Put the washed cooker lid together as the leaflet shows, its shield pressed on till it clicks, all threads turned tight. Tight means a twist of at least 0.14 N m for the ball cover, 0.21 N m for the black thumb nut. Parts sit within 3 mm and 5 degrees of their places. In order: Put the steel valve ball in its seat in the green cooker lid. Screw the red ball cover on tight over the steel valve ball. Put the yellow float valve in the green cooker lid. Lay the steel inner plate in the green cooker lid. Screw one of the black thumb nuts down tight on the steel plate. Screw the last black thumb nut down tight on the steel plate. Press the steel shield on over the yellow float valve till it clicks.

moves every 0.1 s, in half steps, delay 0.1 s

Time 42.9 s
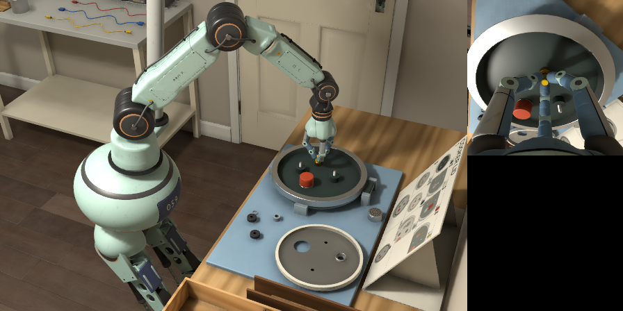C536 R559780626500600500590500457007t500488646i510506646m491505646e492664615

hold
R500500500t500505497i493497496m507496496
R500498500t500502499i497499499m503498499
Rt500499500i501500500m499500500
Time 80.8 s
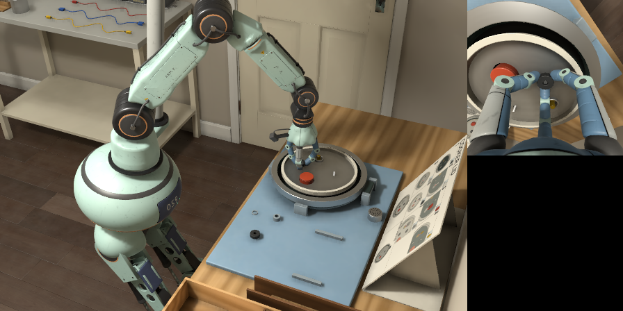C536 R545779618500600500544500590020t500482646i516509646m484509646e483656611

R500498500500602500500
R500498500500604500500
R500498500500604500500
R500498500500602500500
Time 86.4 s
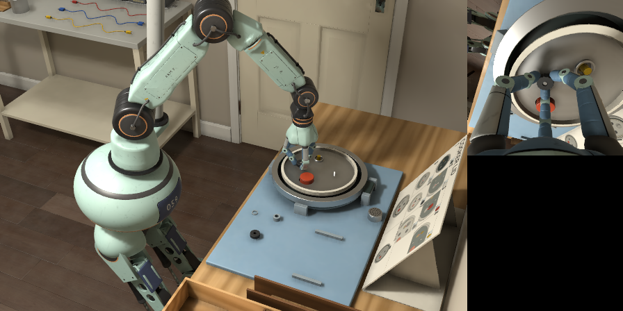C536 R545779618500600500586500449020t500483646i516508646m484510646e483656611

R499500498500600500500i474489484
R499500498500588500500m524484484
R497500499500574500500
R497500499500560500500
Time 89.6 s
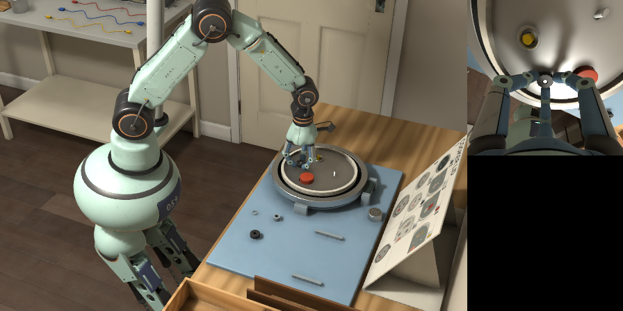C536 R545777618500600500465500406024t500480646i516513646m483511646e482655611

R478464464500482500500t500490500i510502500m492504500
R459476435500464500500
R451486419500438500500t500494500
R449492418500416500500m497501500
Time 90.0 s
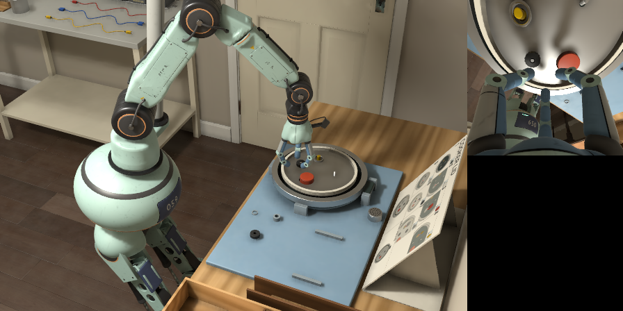C536 R537771605500600501492501400042t500471646i525515646m476515646e474649606

R450498420500406500500
R450500420498402501500
R450500420498402501500
R449500418498402501500
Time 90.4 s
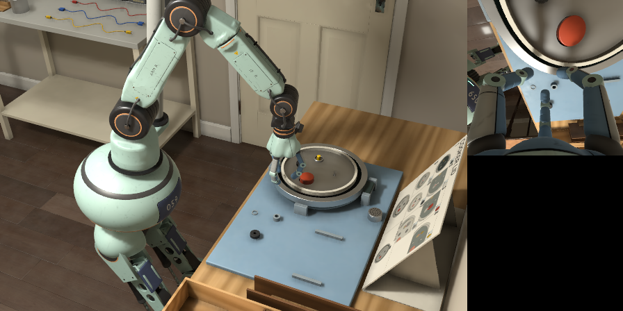C536 R526770588500600501560500420043t500470646i526515646m474515646e467646600

R450500420498402501500
R450502420498400501500
R451504419498400501500
R451506419498402501500
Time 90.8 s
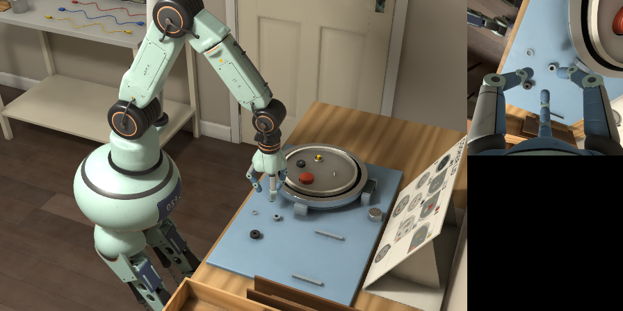C536 R515771570500600500598500481044t500470646i526515646m474515646e462644595

R453514423498406501500
R458522432498412501500
R471526454498432501500
R483526475498454501500
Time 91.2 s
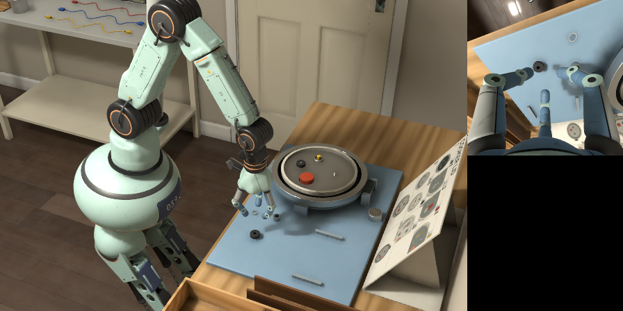C536 R507775556500600500591499542044t500470646i526515646m474515646e462646588

R494516492498478501500
hold
R500502500500500500500
hold
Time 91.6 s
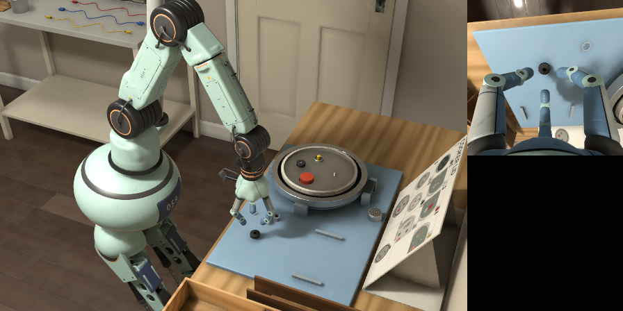C536 R506777555500600500586500551044t500470646i526515646m474515646e463647587

hold
R504518498
R506538495
R506550495
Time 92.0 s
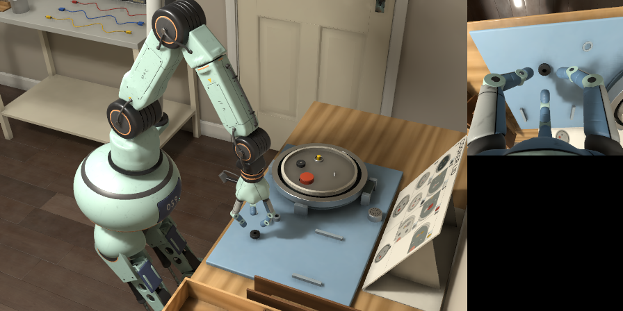C536 R507781554500600500586500550044t500470646i526515646m474515646e465649585

R503550496
R500542500
R500528500500502500500t500504500i496497500m504498500
R500514500
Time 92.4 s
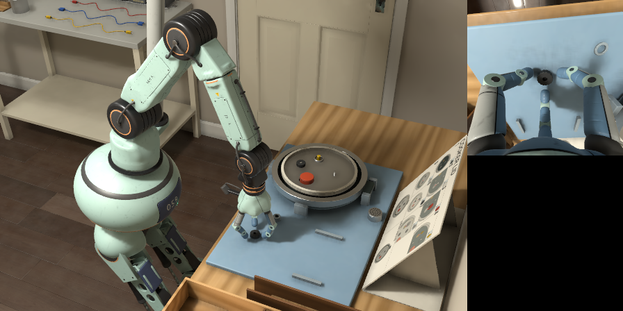C536 R507790554500600500587500550042t500471646i525515646m475515646e471654581

hold
Rt500504500i496498500m504498500
Ri496498500m504498500
Rt500504500i496498500m504498500
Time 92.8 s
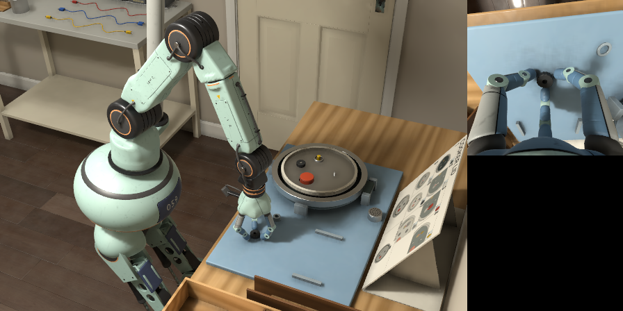C536 R507791554500600500587500550031t500476646i520512646m479512646e471654581

Rt500504500i496498500m504498500
Ri496498500m504498500
Rt500504500i496498500m504498500
Rt500499500i499500500m500499500
Rt500507497i490494495m510494495
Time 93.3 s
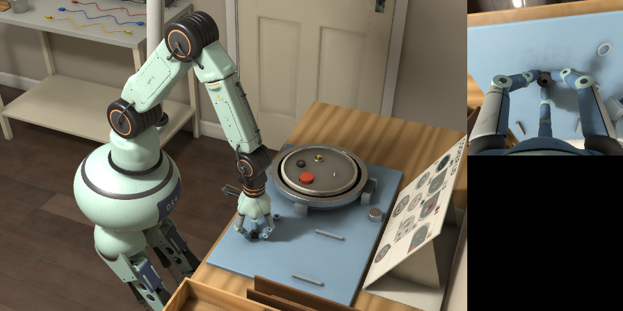C536 R507791554500600500587500550024t500479646i517510647m483511647e471654581

Rt500515493i481489488m519489488
Rt500521489i474485482m526485482
Ri475486483m525486484
Rt500519490m524488485
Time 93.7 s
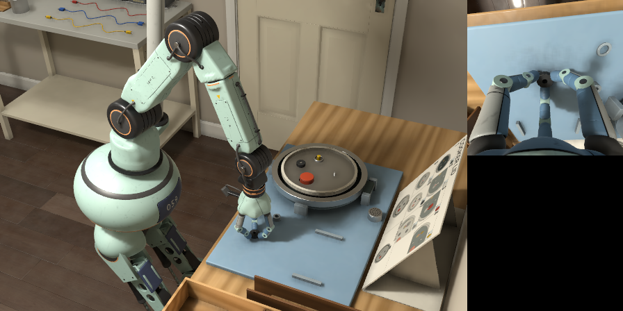C536 R507791554500600500587500550020t500481645i515509646m484508645e471654581

hold
Ri476485483
R500496500
R500480500500498500500
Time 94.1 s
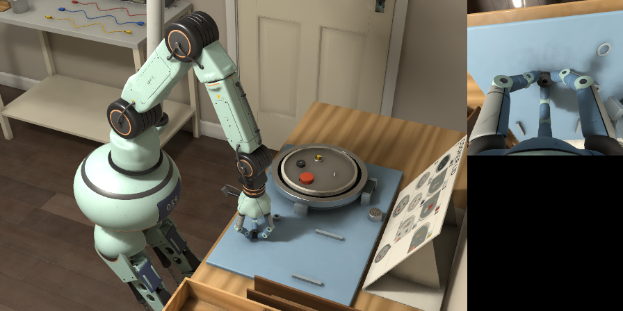C536 R507790554500600500587500550020t500481645i516509646m484508645e471654581

R504460503500492500500
R519434515500472500500
R537418531500452500500
R560428549500432500500
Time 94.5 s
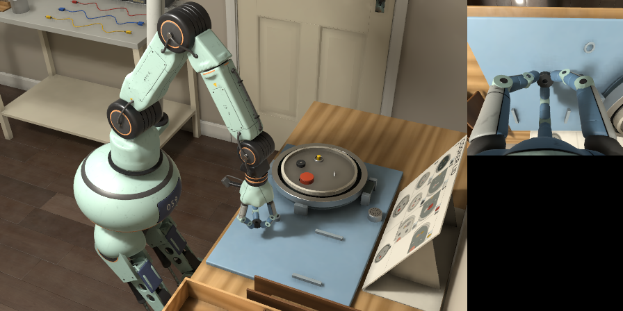C536 R511777557500600500575500566020t500481645i516509646m484508645e465648588

R580448563500414500500
R591472571500408500500
R592488575500410500500
R593496577502410499500
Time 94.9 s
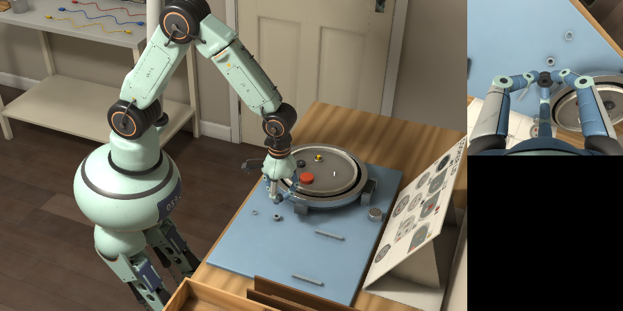C536 R529770572500600499519501598020t500481645i516509646m484508645e469648595

R593498577502408499500
R593500577502408499500m524489485
R594500578502408499500
R593502577502410499500
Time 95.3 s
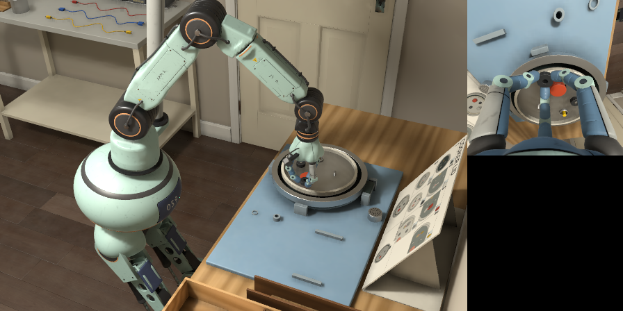C536 R549769589499600500452500588020t500481645i516509646m485509645e481655600

R590504574502408499500
R578506564501412497500
R566510552501418497500
R540518532501440497500
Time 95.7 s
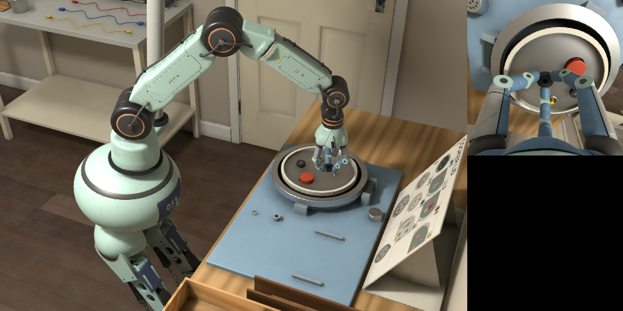C536 R566770603500600500408500540020t500481645i516509646m485509645e492664606

R520522517500462500500
R506514504500482500500
hold
R500500500501500497500
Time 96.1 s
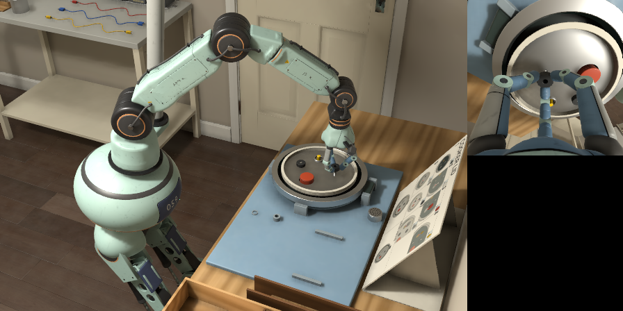C536 R569774606499600500402500522020t500481645i516509646m485509645e494668607

Ri475485483m524489486
hold
hold
R500502500
R501504502
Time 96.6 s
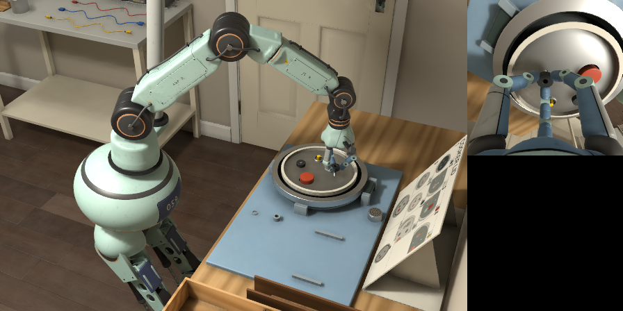C536 R569773606500600500403500522020t500481645i516509646m485509645e494667607

R501506502
R501508502
R500510500
R500510500
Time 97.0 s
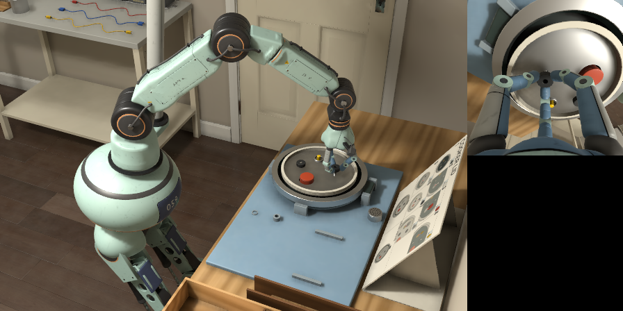C536 R569775606500600500403500523020t500481645i516509646m485509645e495668607

R500508500
R500508500
R500510500
R500508500
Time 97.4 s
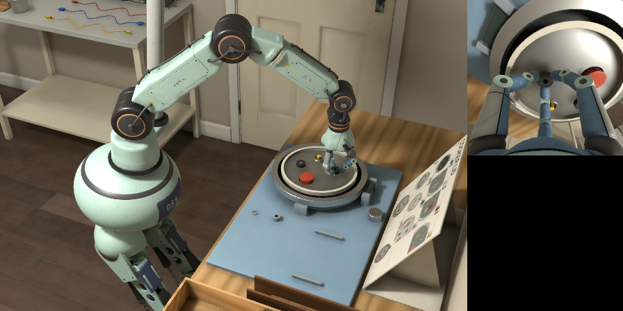C536 R569777606500600500403500523020t500481645i516509646m485509645e496669607

R500504500
hold
hold
R501504502500526500500
R501504502500554500500
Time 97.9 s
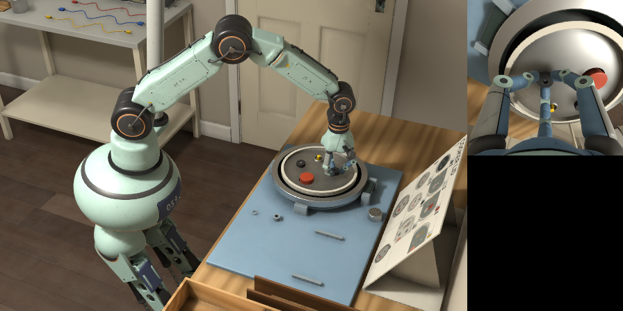C536 R569777606501600500403501525020t500481645i516509646m485509645e496669607

R500504500501580502500
R500506500501596502500
R500506500500602500500
R500504500500604500500
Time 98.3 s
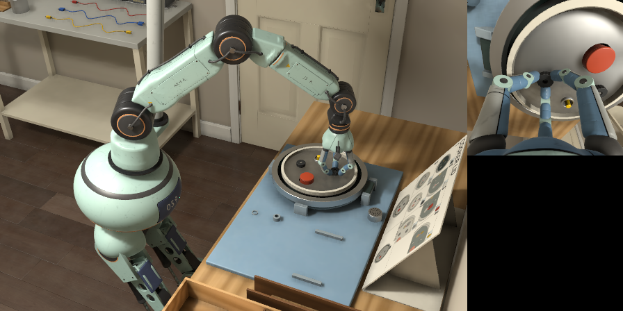C536 R569777606500600500435500576020t500481645i516508646m485509645e496669607

R502504499500606500500
R502506499500606500500
R500504500500606500500
R500504500500606500500i474486483m522489487
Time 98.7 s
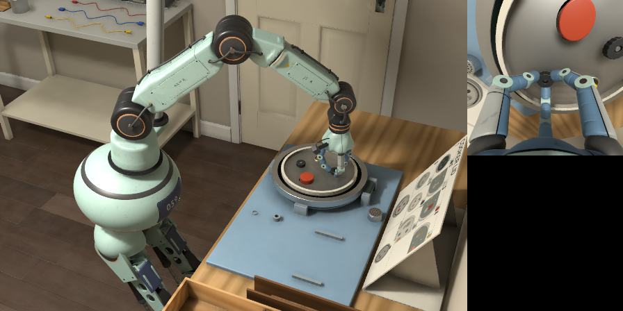C536 R570777606500600500507500600020t500481645i516508646m485509645e496669607

R500506500500606500500
R500504500502604499500
R499504498502606499500
R499506498500608500500
